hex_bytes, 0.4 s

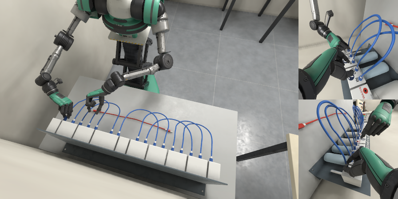R -480 817 321, -12 70 -70, 99 -1 -17, 1, tips 18 36 124, 15 59 126, 6 45 62, -10 43 56, -22 42 51. L -318 779 334, -23 55 -80, 96 1 -28, 15, tips 15 -26 124, 15 -68 126, 6 -43 74, -10 -40 66, -21 -39 60. Base. Camera 1022, -2 89 45, 100 2 0

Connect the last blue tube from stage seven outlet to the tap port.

7F6803807800800800FFF7FC8647C38197887B8800800800800800800800800800800800800800800800D8E800800800800800800800800800800800800800800800800800800
